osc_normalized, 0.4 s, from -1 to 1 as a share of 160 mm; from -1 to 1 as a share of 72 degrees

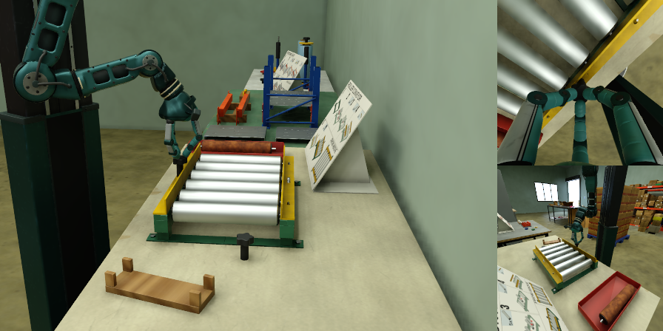R 200 150 150, 0 0 -100, -77 -64 0, 12, tips 0 -15 150, 12 7 150, -12 7 150. Base. Camera 1078 -813 551, -53 78 -32, 82 57 1

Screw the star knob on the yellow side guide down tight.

[0.000, 0.001, -0.006, -0.002, -0.003, -0.560, 0.65, 0.000, -0.068, 0.028, 0.061, 0.039, 0.034, -0.063, 0.034, 0.033, 0.000, 0.000, 0.000]
